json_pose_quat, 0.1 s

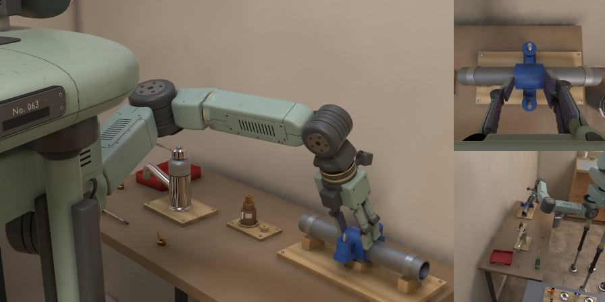R 646 -365 877, 40 -15 -90, -36 -93 0, 56. Base. Camera -465 -631 1413, 85 42 -32, 44 -90 0
{"arm": {"position": [0.646, -0.365, 0.877], "rotation": [0.039, 0.959, -0.179, 0.217], "gripper": 0.056}, "base": [0.000, 0.000, 0.000]}

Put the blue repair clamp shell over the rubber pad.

{"arm": {"position": [0.646, -0.365, 0.876], "gripper": 0.070}}
